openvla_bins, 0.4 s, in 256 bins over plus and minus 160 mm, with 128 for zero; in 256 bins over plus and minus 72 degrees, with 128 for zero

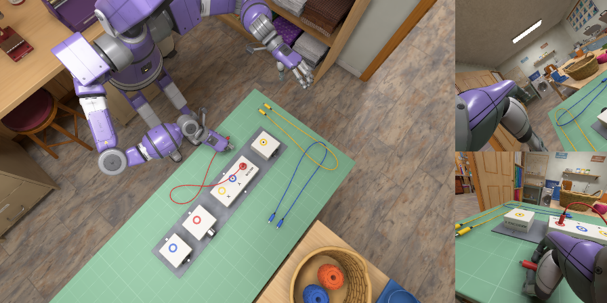R -7 -46 1144, 29 -1 96, 74 63 -22, 9, tips 18 30 106, 18 65 107, 6 43 74, -10 40 66. L 244 -259 968, 38 63 68, -59 -40 70, 96, tips 15 12 123, 21 -106 124, 4 -106 125, -13 -107 122. Base. Camera 1066, -1 -32 -95

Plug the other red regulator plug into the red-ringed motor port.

128 128 128 128 128 128 5 128 133 128 128 124 128 128 128 128 128 128 128 128 128 128 128 128 128 255 128 128 128 128 128 128 128 128 128 128 128 128 128 128 128
